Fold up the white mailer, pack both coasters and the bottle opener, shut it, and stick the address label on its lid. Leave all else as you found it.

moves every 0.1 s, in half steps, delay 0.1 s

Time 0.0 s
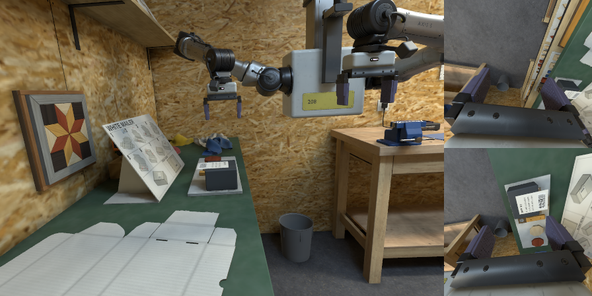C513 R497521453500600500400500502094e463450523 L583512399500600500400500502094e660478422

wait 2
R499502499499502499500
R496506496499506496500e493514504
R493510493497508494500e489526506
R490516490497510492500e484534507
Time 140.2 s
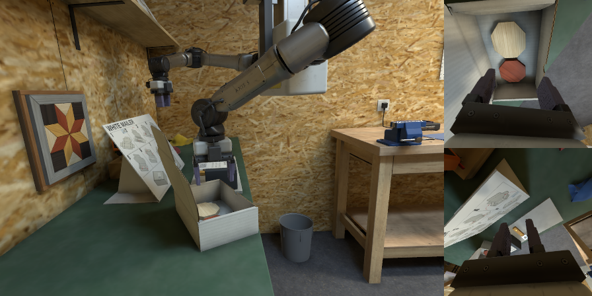C513 R429512533500600500550500587030e460451607 L489558407500600500599500512073e553471376

L496490598500558500500e442496518
L497490596500558500500e441494520
L497490593501558499500
L496490592503560500500
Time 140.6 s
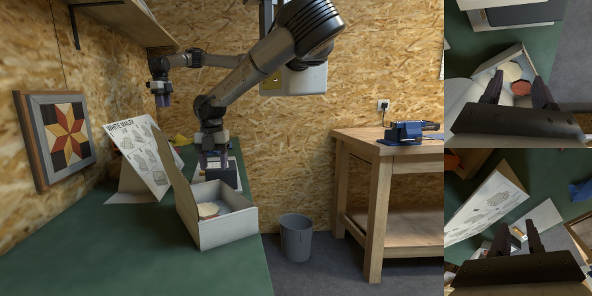C513 R429512533500600500550500587030e461451607 L488556426500600500597500474052e540470380

L496490592501558501500
L497490593500558500500
L497490593500558500500
L497490593500558500500
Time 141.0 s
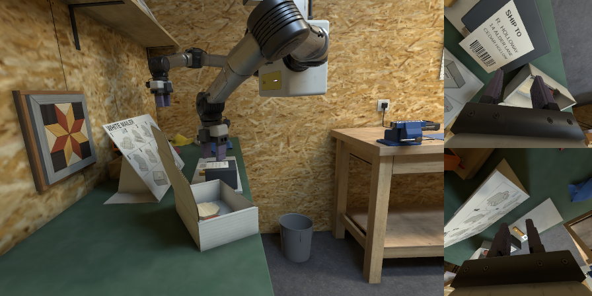C513 R429512533500600500550500587030e461451607 L487553449500600500573500431052e526469387

L497490596500558500500e421490562
L496490600501558499500
L494496602501558499500
L497508602500558500500
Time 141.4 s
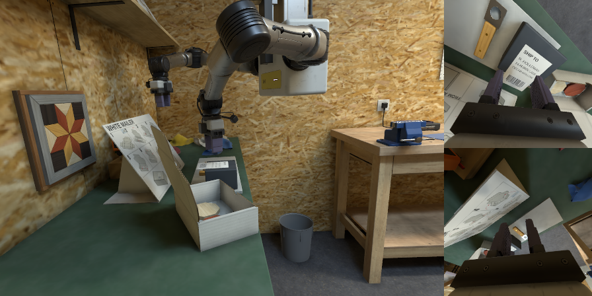C513 R429512533500600500550500587030e460451607 L487551467500600500542500409052e509468400

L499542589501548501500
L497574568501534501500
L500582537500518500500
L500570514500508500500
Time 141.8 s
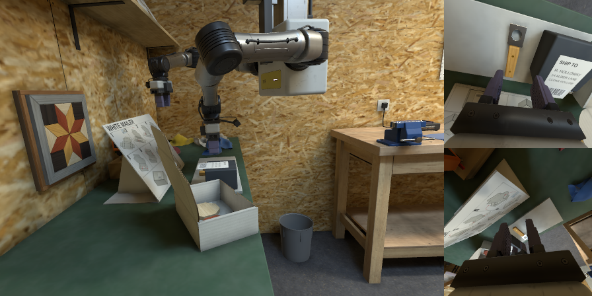C513 R429512533500600500550500587030e460451607 L486557487500600500504500400052e496475417

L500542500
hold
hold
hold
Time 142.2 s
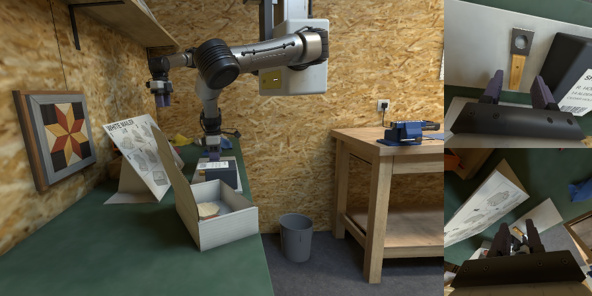C513 R429512533500600500550500587030e460451607 L486569490500600500498500400052e495482420

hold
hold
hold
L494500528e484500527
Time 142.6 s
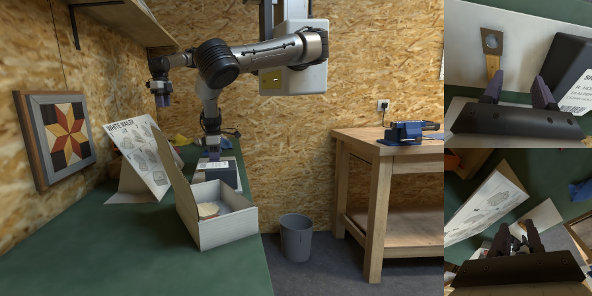C513 R429512533500600500550500587030e460451607 L486569490500600500498500400052e495482420

L489500557500498500500e473506552
L486502574e470512564
L489504565
L494502540
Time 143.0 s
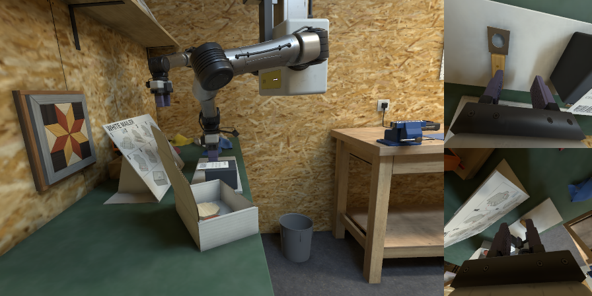C513 R429512533500600500550500587030e460451607 L484569498500600500499500400052e490483429

hold
hold
hold
hold
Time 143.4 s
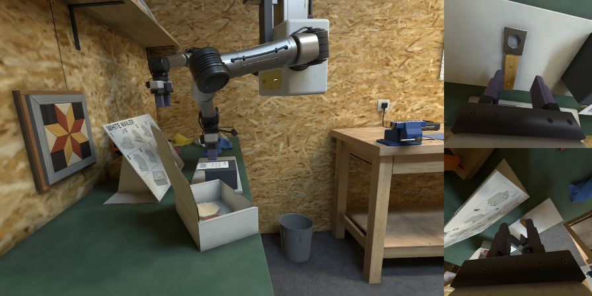C513 R429512533500600500550500587030e460451607 L483569505500600500499500400052e489484433

hold
L496514513
L494530525500498500500
L497540528
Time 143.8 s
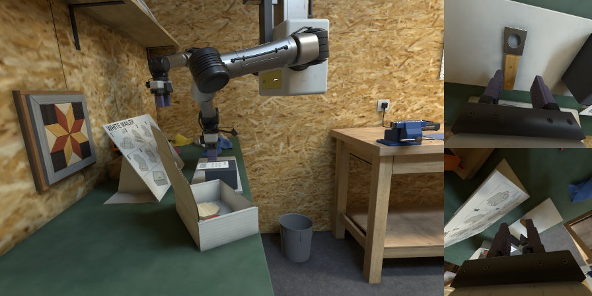C513 R429512533500600500550500587030e460451607 L483570505500600500499500400052e489485434

L499542518
L500542508
L500538503
L499522501
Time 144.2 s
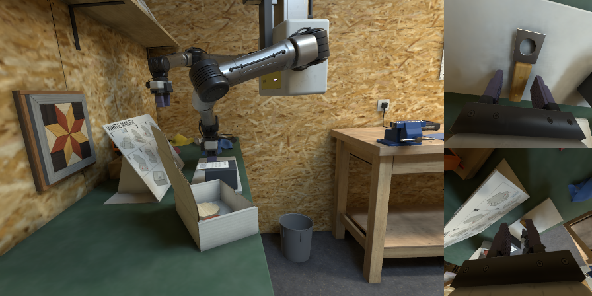C513 R429512533500600500550500587030e460451607 L482579510500600500500500400052e488492439

hold
hold
hold
L500500500500500500460
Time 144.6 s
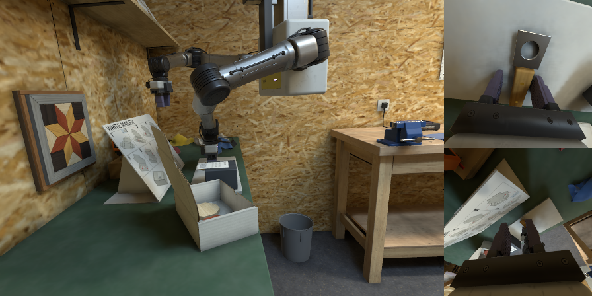C513 R429512533500600500550500587030e460451607 L482582510500600500500500400052e489494440

L500500500500500500460
L500500500500500500460
L500500500500500500460
L500500500500500500461
hold
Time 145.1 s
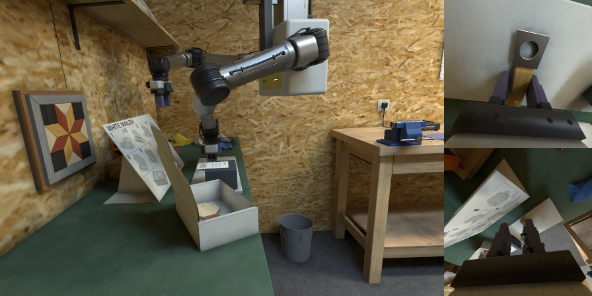C513 R429512533500600500550500587030e460451607 L482582510500600500500500400034e489494440

hold
hold
L500496500
L500476500
L500454500
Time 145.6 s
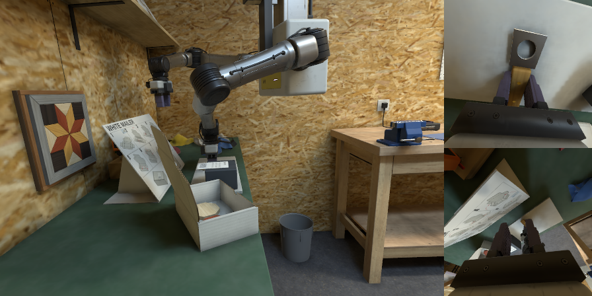C513 R429512533500600500550500587030e460451607 L482582510500600500500500400027e489494440

L500442500
L501446499
L500466500
hold
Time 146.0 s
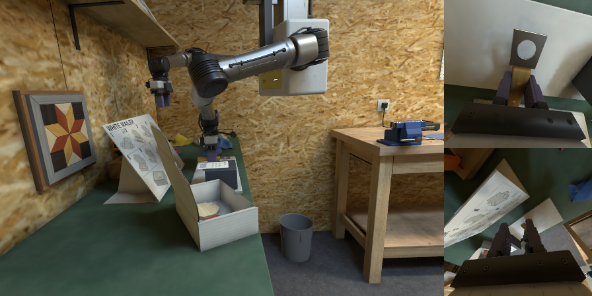C513 R429512533500600500550500587030e460451607 L482571510500600500500500400027e488487438

hold
hold
hold
L500484475500486500500
L501468445500472500500e516470445
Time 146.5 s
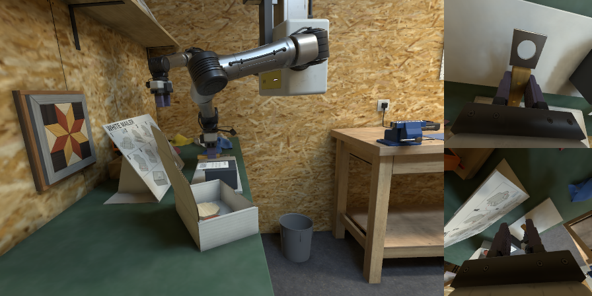C513 R429512533500600500550500587030e460451607 L482570510500600500500500400027e487486437

L501452417500458500500
L501444402500450500500
L503438395500444500500
L503438395500444500500
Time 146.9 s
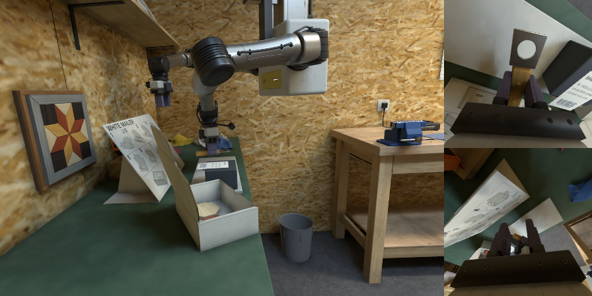C513 R429512533500600500550500587030e460451607 L483560494500600500528500404027e494478421

L501440394500444497500
L501442394500444497500
L501448391500442500500e583462417
Re500498497 L504460388500442500500e589468425
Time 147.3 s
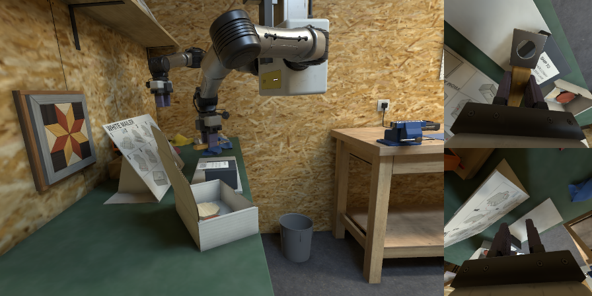C513 R429512533500600500550500587030e460451607 L483549474500600501561500421027e509470400

L503480387499440499500
L503500387499440499500
L503518387500442500500
L503532387500442500500
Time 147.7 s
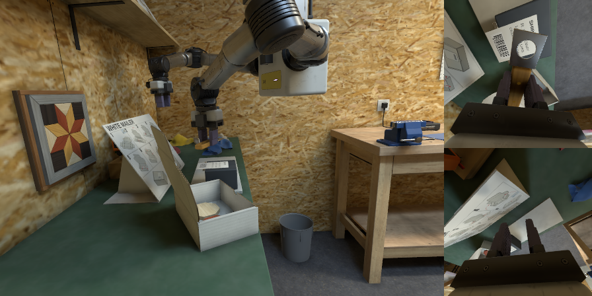C513 R429512533500600500550500587030e461451607 L484542447500600501592500460027e529466385

L501538388499440499500e565512472
L500540390497440500500e554510480
L501540388499440501500e555512482
L504540391500442500500e550512484
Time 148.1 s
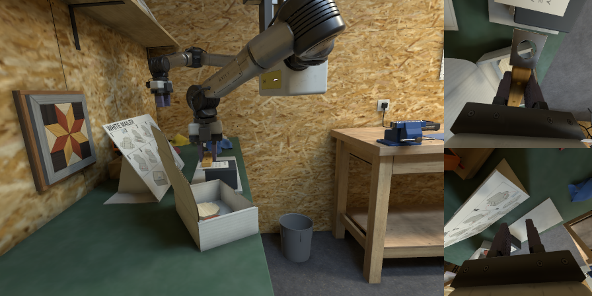C513 R429512533500600500550500587030e461450607 L484550423500600501600500504027e544469379

L503534407500452500500
L500526429497464500500
L501514462497480500500
L501504487
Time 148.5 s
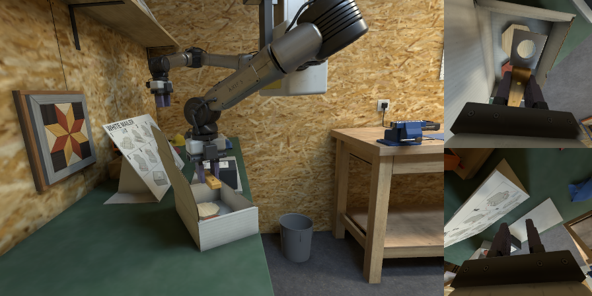C513 R429512533500600500550500587030e461450607 L485557404500600501593500536027e552472376

L500500500500500500500
hold
L499504501
L499524501
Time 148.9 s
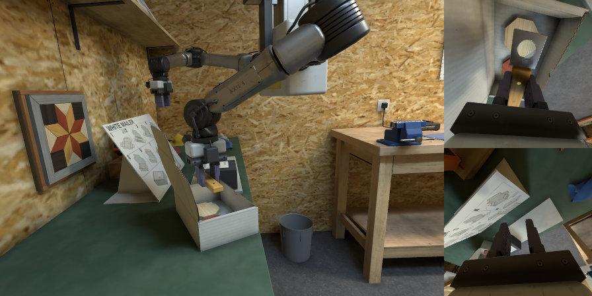C513 R429512533500600500550500587030e461450607 L485558401500600500591500542027e552472376

L499550501
L499568501
L500572500
L500566500e475526511
